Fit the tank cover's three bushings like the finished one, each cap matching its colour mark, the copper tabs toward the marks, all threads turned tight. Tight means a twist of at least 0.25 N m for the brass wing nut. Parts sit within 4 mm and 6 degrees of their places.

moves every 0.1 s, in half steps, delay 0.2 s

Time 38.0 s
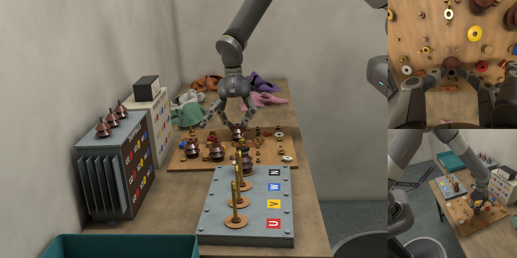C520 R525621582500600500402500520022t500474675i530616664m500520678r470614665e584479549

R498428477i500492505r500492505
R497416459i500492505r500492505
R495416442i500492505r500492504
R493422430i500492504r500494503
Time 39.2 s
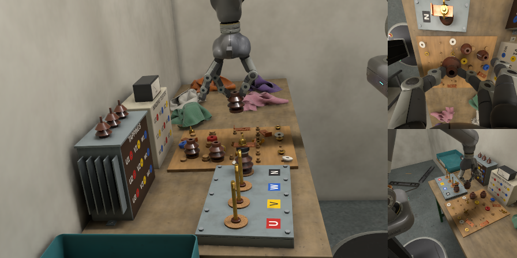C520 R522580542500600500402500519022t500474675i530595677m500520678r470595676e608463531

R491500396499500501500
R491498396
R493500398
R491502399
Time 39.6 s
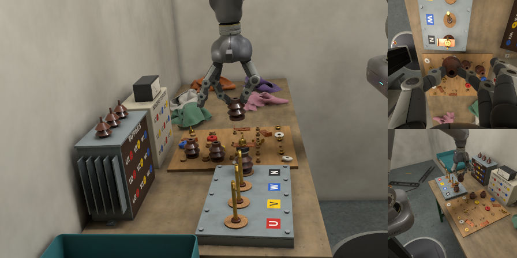C520 R520580519500600500402500520022t500474675i530594677m500520678r470595676e608465523

R491502405e493520457
R495508423
R497516443
R497522465
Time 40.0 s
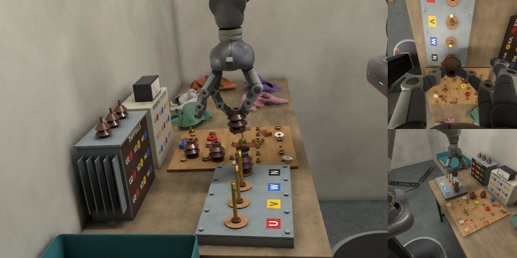C520 R519581497500600500402500519022t500474675i530594677m500520678r470595676e606469514

R498522483
R499516496
R501508501
R501502501
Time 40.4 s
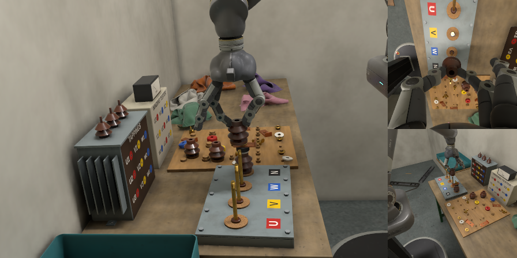C520 R518585490500600500402500519022t500474675i530594677m500520678r470595676e604472511

hold
hold
hold
R501502501
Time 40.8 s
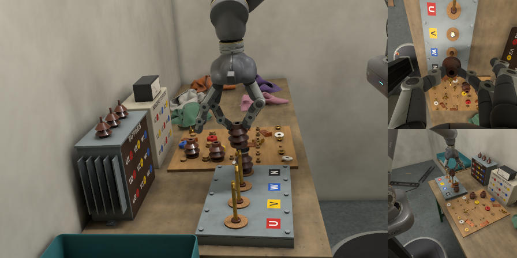C520 R518586490500600500402500519022t500474675i530594677m500520678r470595676e604472511

R501506501500500503500
R501510501
R500514500
R500522500
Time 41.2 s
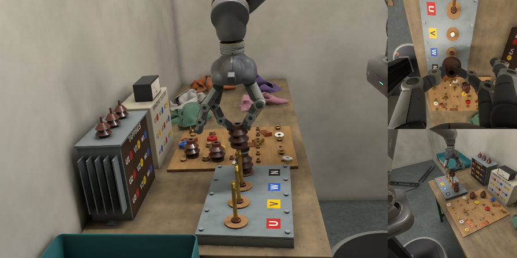C520 R518587491498600500402499519022t500474675i530594677m500520678r470595676e604472511

R500530500
R501538501
R501546501
R500560500
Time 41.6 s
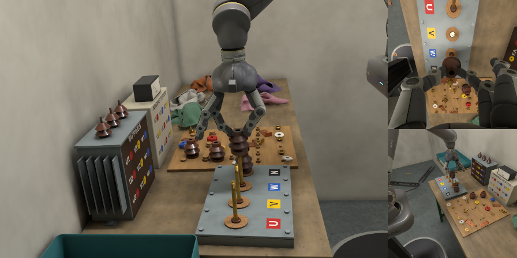C520 R518593491498600500402498519022t500474675i530594677m500520678r470595676e602474510

R500568500
R500564500
R500552500
R501538501
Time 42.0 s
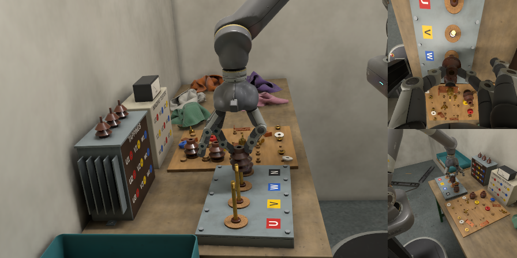C520 R518607491499600500402499519022t500474675i530594677m500520678r470595676e596480507

R501528501
R500516500
R500508500
R500502500
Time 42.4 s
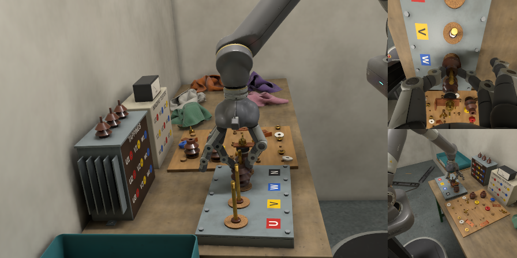C520 R518615491499600500402499519022t500474675i530594677m500520678r470595676e594483506

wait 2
Rt500507498m500489497
Rt500499500m500499500
R501498501t500498500m500501500
R501496501t500497500m500502500
R500488500t500497500m500503500
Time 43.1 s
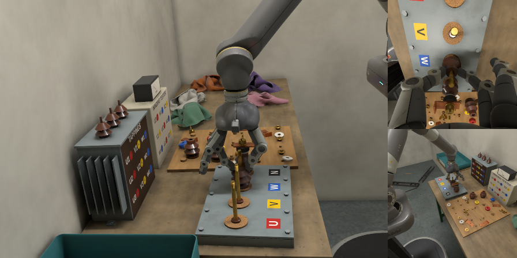C520 R518616491498600500402498519025t500473676i530594677m500521678r470595676e594483506

R500474500t500495500i500509496m500507500r500509496
R498454510i500517491r500519490
R496436522501504499500t500498500i500517490r500520489
R490430542501506499500i500515490r500516489
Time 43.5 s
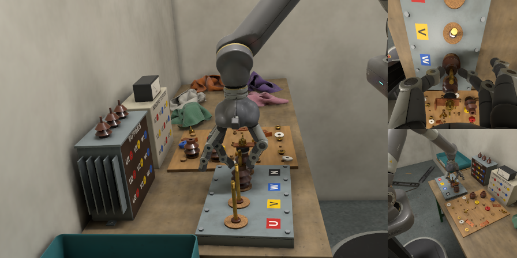C520 R518612491498600500402498519033t500469676i530599675m500526678r470599674e596480508

R485436557500508500500i500513490r500511491e513474526
R481456577499510499500i500512491r500509493e503484530
R479476590500512497500i500509493r500507494
R476492595500514497500
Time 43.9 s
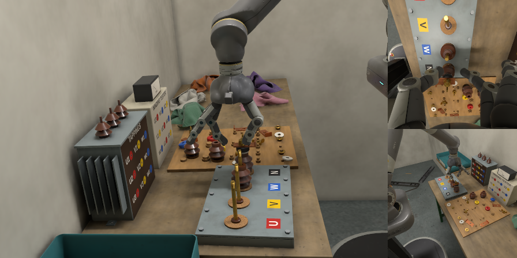C520 R516597501498600500403498524038t500468676i530618663m500529678r470619662e599474514

R475504597500514500500
R478514597500512500500r500501499
R478520594501512499500
R477530590501512499500
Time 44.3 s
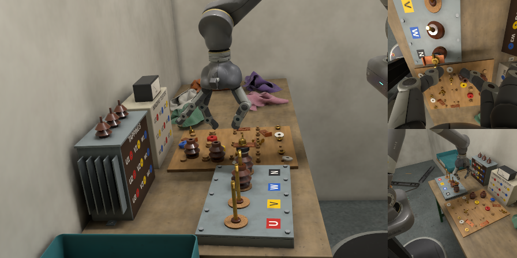C520 R510596523499600500406499534038t500468676i530625657m500529678r470624657e594475522

R480536581500510500500
R486538565500508500500
R491538546500506500500
R493532525501504501500
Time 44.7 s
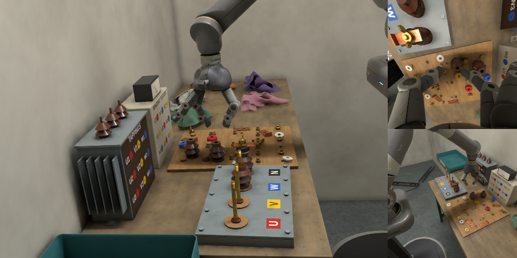C520 R506603542500600500409501542038t500468676i530625657m500529678r470624657e586481528

R495524510
R501514501
R500506500
R500502500
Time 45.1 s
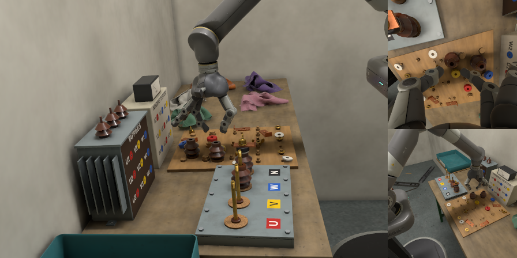C520 R504610547500600500410500544038t500468676i530625657m500529678r470624657e583484530

hold
hold
hold
R500508500
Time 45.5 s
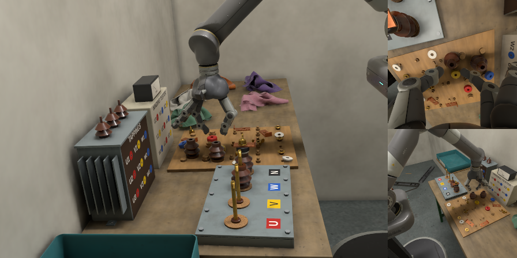C520 R504611547500600500410500544038t500468676i530625657m500529678r470624657e583484529

R500518500
R500528500
R500536500
R500534500
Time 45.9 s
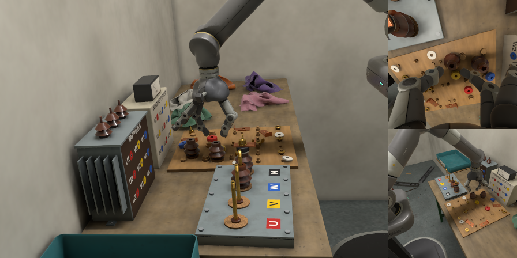C520 R504614546500600500410500544038t500468676i530625657m500529678r470624657e581486529

R500526500
R500518500
R500512500t500504500m500495500
R500506500t500505500m500494500
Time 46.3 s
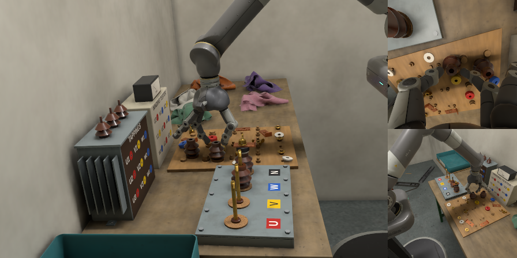C520 R504620547500600500410500544038t500468676i530625657m500529678r470624657e579489529

hold
Rt500505500m500494500
R500500500t500505500m500494500
Rt500501500m500499500
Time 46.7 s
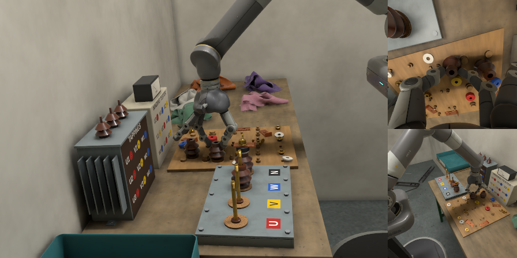C520 R504621547500600500410500544028t500472676i530625657m500523678r470624657e579489529

Rt500505498i500499501m500491496r500498502
Rt500510496i500495504m500483493r500493506
Rt500515495i500491507m500477491
Rt500514495i500492507m500479491r500492506
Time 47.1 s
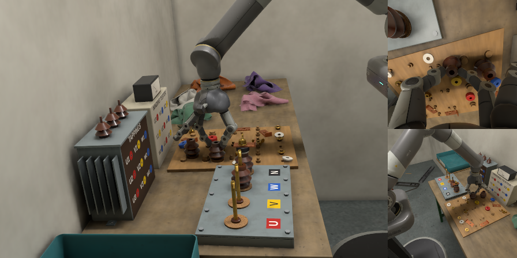C520 R504621547500600500410500544025t500473676i530623659m500522678r470623659e579489529

Rt500514495i500492506m500478491r500492506
R500498500i500492506r500492506
R500488500i500492505m500479492r500492505
R501474499i500492505r500492505
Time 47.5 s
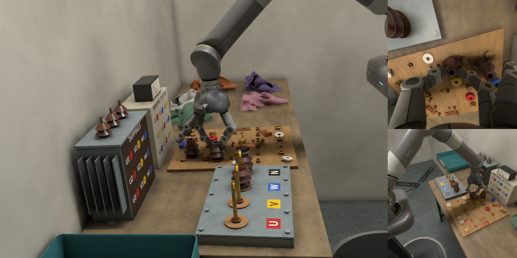C520 R504621546500600500410500544023t500474675i530613667m500521678r470613666e579489529

R502450490i500492505r500492505
R502430476i500492505r500492505
R504420461r500492505e538464479
R508418447499498499500e541464473
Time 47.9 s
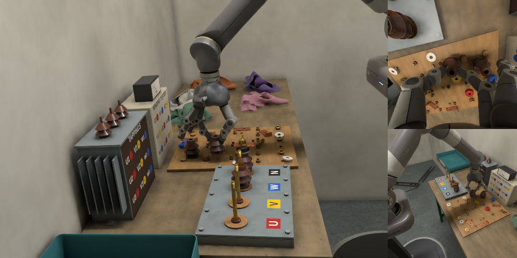C520 R505611544500600500410500544023t500474675i530603673m500521678r470603672e583484528

R507422434
R507426428500498500500
R509432424
R512434421501496499500
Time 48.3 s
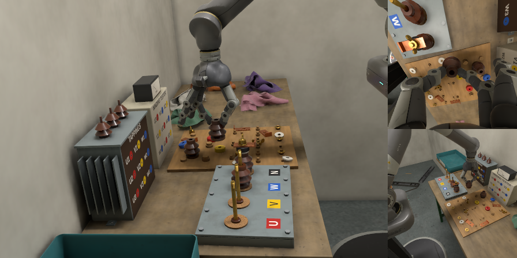C520 R506594530499600500410500543023t500474675i530600675m500521678r470598676e592476523

R510444417
R511454411499498499500
R512472404499496499500
R511486400500496500500
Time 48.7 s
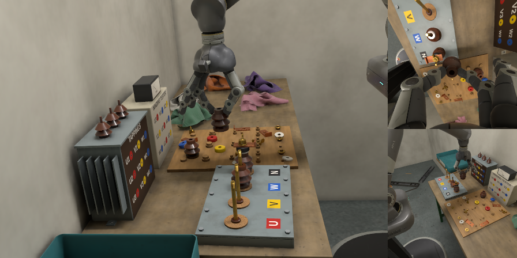C520 R509581511500600500409500541023t500474675i530600675m500521678r470598676e599473517

R511496400500496500500
R513500399500496500500
R512502404
R511502411499496499500
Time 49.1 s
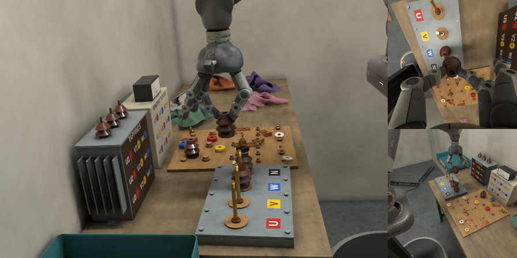C520 R512580489500600500408500538023t500474675i530600675m500521678r470598676e602475509

R509510427
R506518445499498501500
R506522468
R503520486
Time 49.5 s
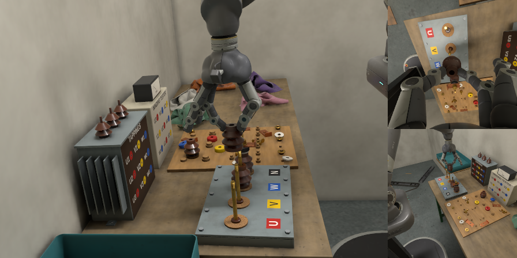C520 R514582472500600500407500536023t500474675i530600675m500521678r470598676e601479503

R500514497
R500508500
hold
R500500500
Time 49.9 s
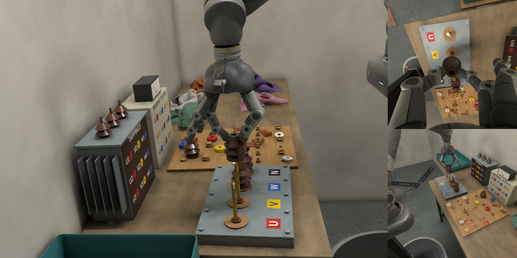C520 R514586470500600500407500536023t500474675i530600675m500521678r470598676e601480502

hold
hold
R501502501
R501504501500500503500
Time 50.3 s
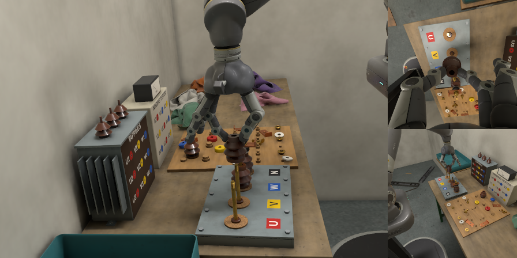C520 R514586470500600500407500536023t500474675i530600675m500521678r470598676e601481502

R501510501
R503514500e502506490
R501522501
R500528500
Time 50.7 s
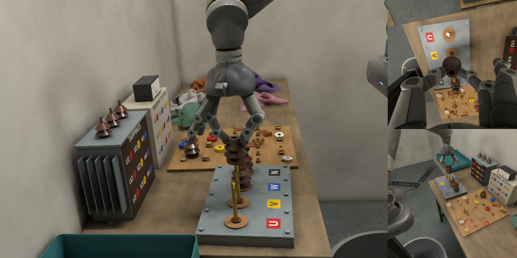C520 R514588470499600500407499536023t500474675i530600675m500521678r470598676e601481501

R500538500
R500548500
R500560500
R500568503
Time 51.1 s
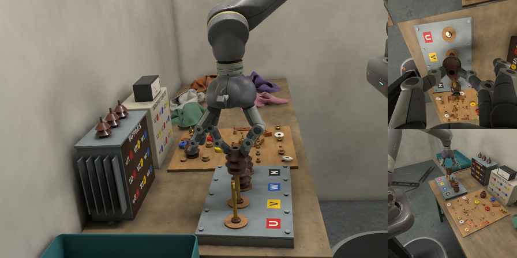C520 R514597470499600500407499536023t500474675i530600675m500521678r470598676e599484499

R500564503
R500552500
R501538499
R501526501
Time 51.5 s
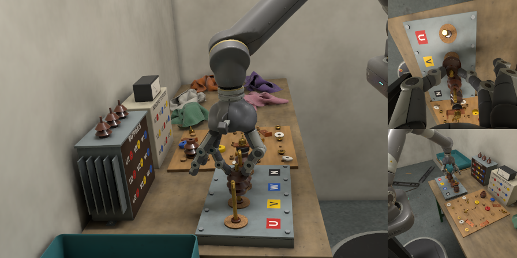C520 R514611470499600500407499536023t500474675i530600675m500521678r470598676e595490497

R501516501
R500508500
R500502500
hold
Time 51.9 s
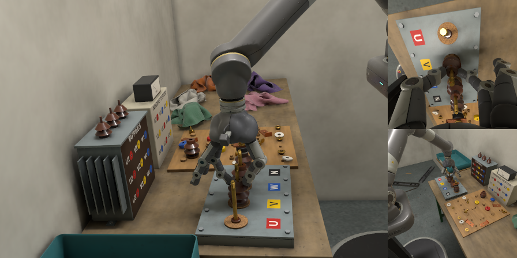C520 R514616470499600500407499536023t500474675i530600675m500521678r470598676e594492496

hold
Rt500507498m500489496
Rt500499500m500499500
R500498500t500498500m500501500
R500494500t500497500m500502500
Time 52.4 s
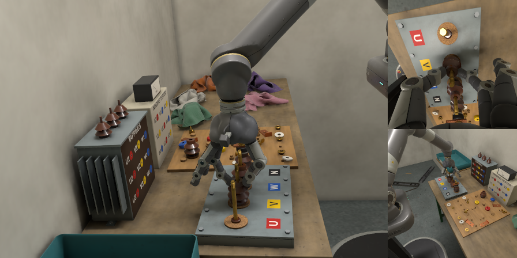C520 R514616470499600500407499536024t500474675i530600675m500521678r470598676e594492496

R501486501t500497500m500503500
R500474503t500496500i500507496m500507500r500508496
R500454511500496500500i500514491m500506500r500515491
R496436522500490500500t500499500i500514491r500514491
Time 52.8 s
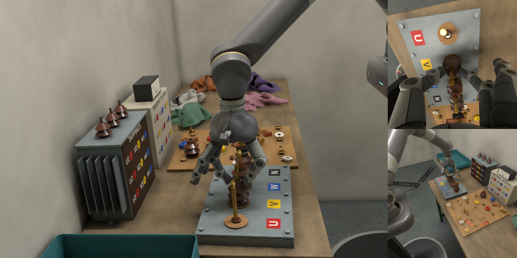C520 R514614470499600500407499536030t500471676i530600675m500524678r470598676e595490497

R494430544501480499500i500513491r500511492
R490436563501472499500i500512490r500511491
R487458580501466499500i500510492r500512491
R484478591501462499500
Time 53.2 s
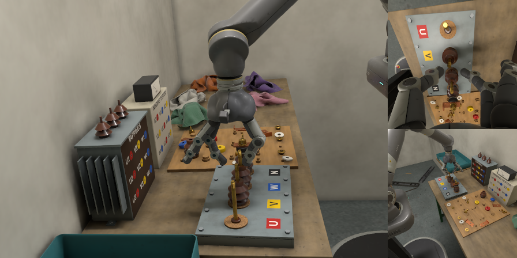C520 R513600477498600500403498525038t500468676i530616664m500530678r470614666e597482504

R479492598501458499500
R476496598501456499500i500501499r500502498
R475500599501456499500e478496547
R472500597500458500500e478500547
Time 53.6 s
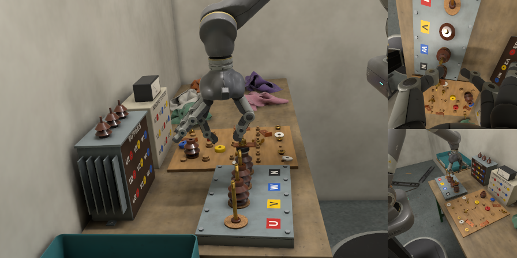C520 R509595498499600500400499495038t500469676i530624657m500530678r470624658e594478517

R469500596500458500500
R468500595500456500500i500502498
R464502593501456499500
R461504593501458499500
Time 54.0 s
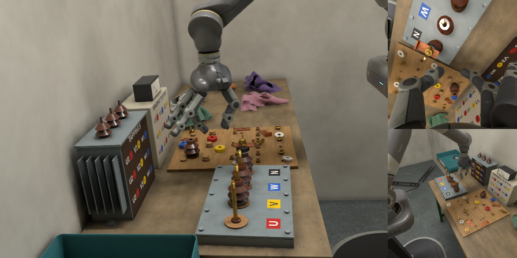C520 R502595519499600500408499462038t500469676i530623659m500530678r470624657e588478528

R459512592500458500500i500503497
R460520589500458500500
R458530582500460500500
R460536575500464500500
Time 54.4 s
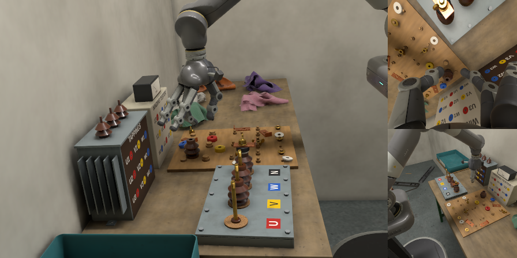C520 R494597540500600500426500433038t500469676i530623659m500530678r470625657e581484540

R468540560500472500500
R476538544501480501500
R485532525501488501500
R494524508
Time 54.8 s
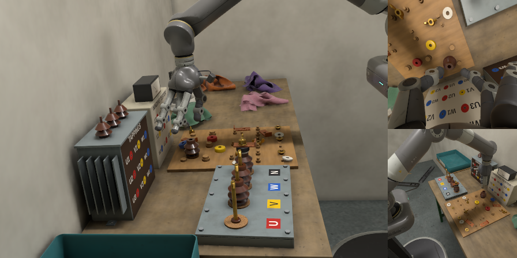C520 R486605555501600500445500417038t500469676i530622659m500530678r470625657e573494549

R499514501
R500508500
hold
hold
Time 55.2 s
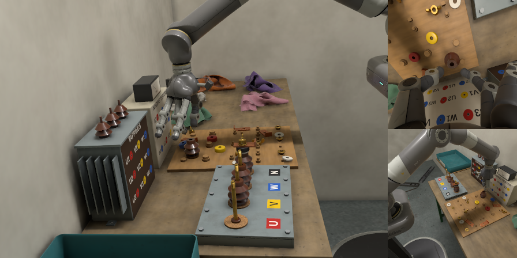C520 R484610557500600500448500415038t500469676i530622659m500530678r470625657e572496550

hold
R500508500499498501500
R500520500
R501532501500500500500
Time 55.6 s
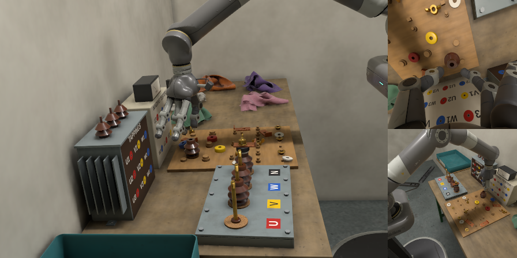C520 R484611557500600500448500415038t500469676i530622659m500530678r470625657e571496550

R500536500
R500534500
R501526501
R501518501
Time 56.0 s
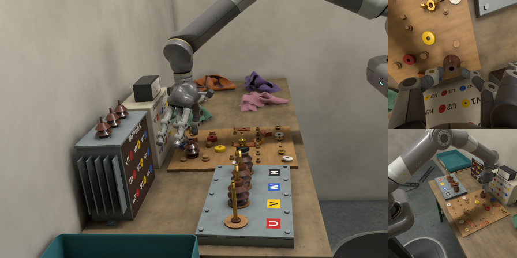C520 R484618557500600500448500415038t500469676i530622659m500530678r470625657e569500550

R500512500t500504500i500502498m500495500
hold
R500502500t500504500m500495500
Rt500504500m500495500
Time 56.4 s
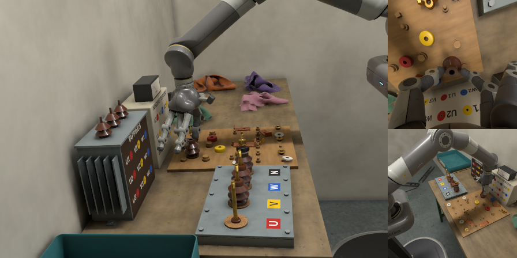C520 R484621557500600500448500415032t500471676i530622660m500527678r470625657e569502550

Rt500504500m500495500
Rt500504500m500495500
Rt500500501m500499499
Rt500505499i500502498m500491497r500497502
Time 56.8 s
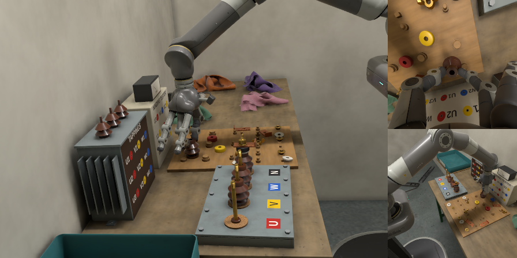C520 R484621557500600500448500415025t500474676i530621660m500522679r470625657e569502550

Rt500510496i500498502m500483493r500493506
Rt500514494i500494505m500478491r500493506
Ri500492506r500492506
R500498500t500514495i500492506m500478491r500492506
R500488500i500493505m500478492r500492506
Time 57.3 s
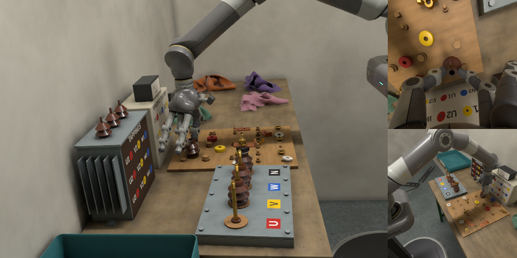C520 R484622557500600500448500415022t500475675i530616664m500521678r470617663e569502550

R501474499i500493505r500492505
R506450489500504500500i500494504r500492505
R509430478500508500500i500496502r500492505
R516420464500512500500i500499500m500478491r500492505e531450469
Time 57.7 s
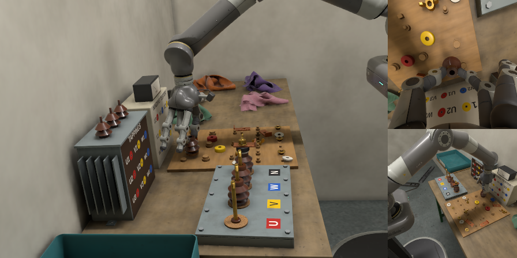C520 R485616556500600500447500415022t500475675i530608670m500521678r470607670e571498550

R522418450500516500500i500498501r500492504
R525422436500520497500i500495502r500494503
R527426432500524497500i500494503r500495502
R527432429500524500500
